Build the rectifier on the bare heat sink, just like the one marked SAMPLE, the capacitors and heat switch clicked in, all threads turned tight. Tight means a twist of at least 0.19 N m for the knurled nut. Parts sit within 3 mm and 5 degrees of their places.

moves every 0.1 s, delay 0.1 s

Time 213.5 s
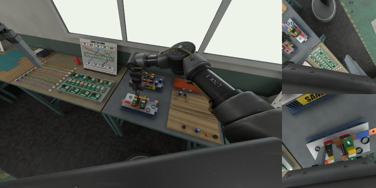C552 R493651366500600500590500456022e540556337 L408546307500600500406500465110e378478250

R500498499500506501500
R500499499500499500500
hold
hold
hold
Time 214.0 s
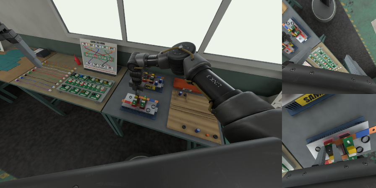C552 R493651366500600500589500455022e540556337 L408546307500600500406500465110e378478250

hold
R500499499500500500510
hold
hold
hold
R501499500
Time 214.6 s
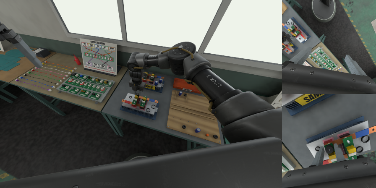C552 R493651366500600500589500455032e540556337 L408546307500600500406500465110e378478250

R501494501
R501487500
R504478498500499500500
R510474493
R523480484500499500500
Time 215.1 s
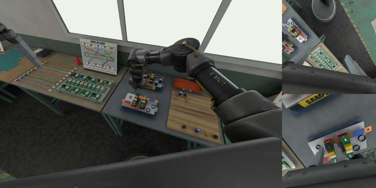C552 R494643365500600500590500456032e544551338 L408546307500600500406500465110e379478250

R536491476500498500500e544486505
R545503471e550489504
R549510468499498500504e551493502
R549515467499497500500
R549516466
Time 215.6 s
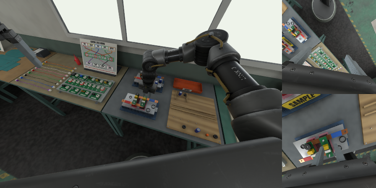C552 R515645351500600501591500459036e568547340 L408546307500600500406500465110e378478250

R548517467499497500500
R548516467
R547516468500497500500
R548516467
R548517467499497499500e543511486
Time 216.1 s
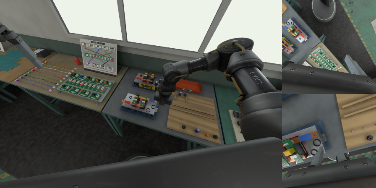C552 R539653335500600501593501463036e592553335 L408546307500600500406500465110e378478250

R548516468e543511483
R548516468500497500500e544510479
R548516468500497500500
R548518467
R545519469500498500500e547520466
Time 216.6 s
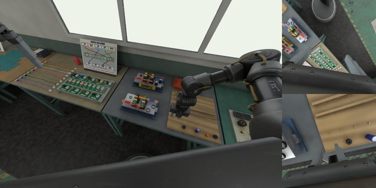C552 R563661318500600500595500467036e614559324 L408546307500600500406500465110e378478250

R538520474500498500500e542523465
R531521479
R519517488500499500500
R510513494
R503507498
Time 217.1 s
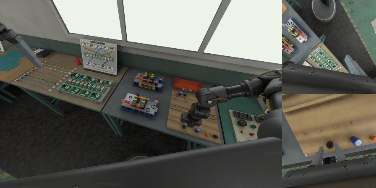C552 R576670310500600500595500470036e628567312 L408546307500600500406500465110e378478250

hold
hold
R500500500
hold
R500502500
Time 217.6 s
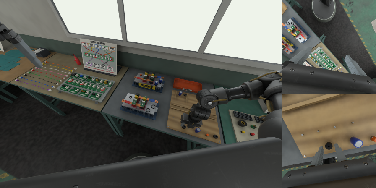C552 R577670309500600500595500470036e629567312 L408546307500600500406500465110e378478250

R499506500
R499508500
R499509500
R500507500
R500504500
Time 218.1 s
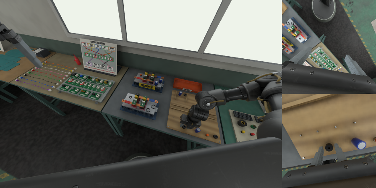C552 R576674309500600500595500470036e628570312 L408546307500600500406500465110e378478250

R500501499500500500464
hold
hold
hold
hold
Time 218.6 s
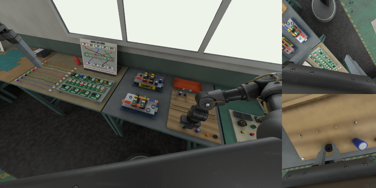C552 R576674309500600500595500470022e628570312 L408546307500600500406500465110e378478250

hold
R499498501500499500500
R496493502500496500500
R486486506500488500500
R473480512500478500500
R461478517500469500500
R452478520500463499500e451485539
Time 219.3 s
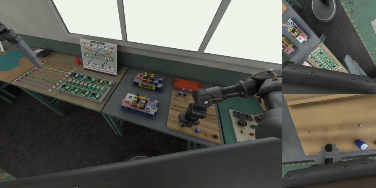C552 R569668313500600500600500490022e619567320 L408546307500600500406500465110e378478251

R448479522500459499500e445484538
R448480522500457499500e445483533
R448480522500457500500e449483526
R448480522500458501500e449482521
R448481522500458500500
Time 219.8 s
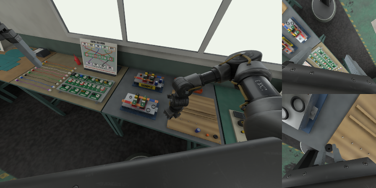C552 R544658323500600500581500558022e593558335 L408546307500600500406500465110e379478250

R448481522500458500500
R447481522500457500500
R447481522500458501500
R448481522500458501500
R449481522500458500500
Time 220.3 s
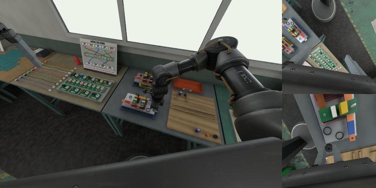C552 R518648334500600500521500598022e569549340 L408546307500600500406500465110e379478250

R448482522501457500500e446479498
R448484522501457500500
R452491521501460501500
R458500518500466501500
R471508512500475500500
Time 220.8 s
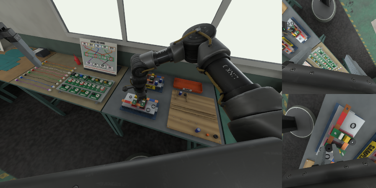C552 R493641345500600500452500588022e544542338 L408545307500600500406500465110e379478250

R485512507501486500500
R495510503
R500505500
hold
hold
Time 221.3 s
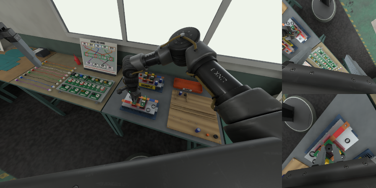C552 R486645348500600501437499578022e538544337 L408545307500600500406500465110e379478250

R500500500499500500500
hold
hold
hold
hold
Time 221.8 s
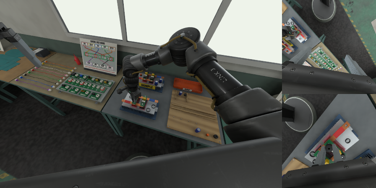C552 R486645348500600500437500578022e538545337 L408545307500600500406500465110e379478250

R501501499
R500503499
R500505500
R500506500
R500506500
R500506500
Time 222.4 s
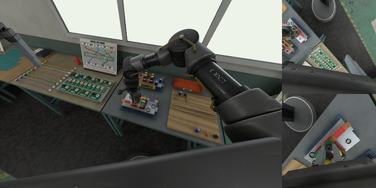C552 R486647347500600500437500578022e538546337 L408545307500600500406500465110e379478250

R500505500
hold
R500501499
hold
hold
R500501500500524500500
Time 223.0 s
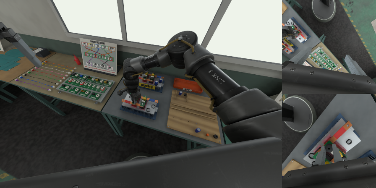C552 R486649348500600500437500578022e538547337 L408545307500600500406500465110e379478250

R500501500500549500500
R500501500500564500500
R500501501500565500500
R500501501500565500500
R500501501500566500500e502507500
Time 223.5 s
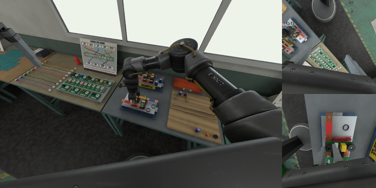C552 R486649348500600500529500596022e541555337 L408545307500600500406500465110e379478250

R500501501500566500500e498498500
R500501501500566500500e499499500
R500501501500566500500e500500500
R500500501500565500500e501502500
R501500501500564500500e502501500
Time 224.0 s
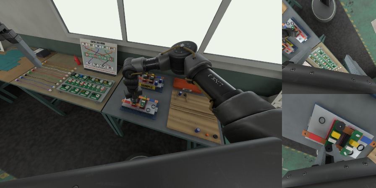C552 R487650348500600500599500513022e541555337 L408546307500600500406500465110e378478251

R501500501500564500500e501498500
R501500501500564500500e502500500
R501500501500565500500e502501500
R501500501500565500500e502502500
R501500500500565500500e501499500
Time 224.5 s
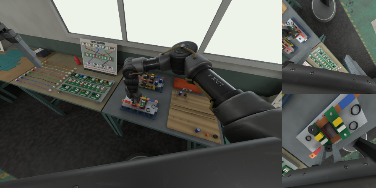C552 R487650348500600500555500417022e541556337 L408546307500600500406500465110e378478250

R501500500500564500500e501498500
R501500500500565500500e499499501
R501500500500565500500e499500501
R501500500500565500500e501500500
R501500500500566500500e501501500
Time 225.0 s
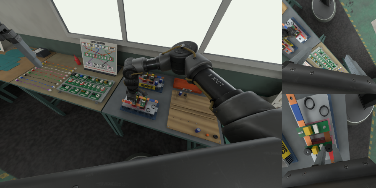C552 R487650348500600500450500413022e541555337 L408546307500600500406500465110e378478250

R501500500500562500500
R501500500500541500500
R501500500500513500510
R501500500500478500508
R501500500500452500500e496487500
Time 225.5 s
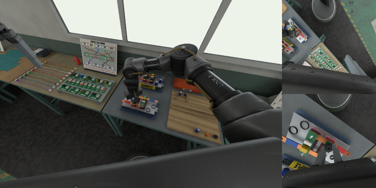C552 R487649348500600500416500446022e542557338 L408546307500600500406500465110e378478250

R501500500500437500500
R501500500500433500500
R501500500500433500500e492482497
R501500500500434500500
R500499500500435500500
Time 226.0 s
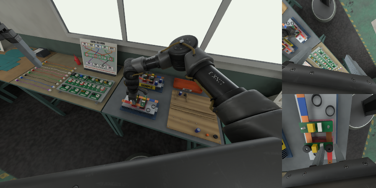C552 R487649348500600499510500401030e539549337 L408546307500600500406500465110e378478250

R500500500501435500500
R499499501501435500500
R499500500500435500500e492491497
R500499500500435500500e495496498
R500500500500435500500e500499500
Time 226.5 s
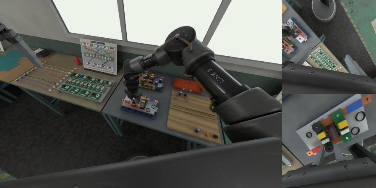C552 R487650348500600500594500466030e535543336 L408546307500600500406500465110e378478250

R500500500500435500500e500499500
R500500500500435500500e500499500
R500500499500435500500e500500500
R499500499500436500500e502502501
R499500500500435500500e500500500
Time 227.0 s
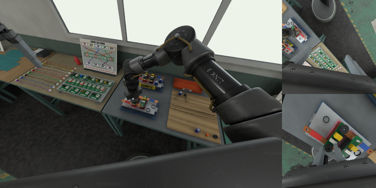C552 R487650348500600500571500570030e535543336 L408546307500600500406500465110e378478250

R500500500500436500500e500500500
R500500500500435500500e500500500
R500500499500435500500e500499500
R500500499500435500500e500499500
R500500499500440500500e503500501
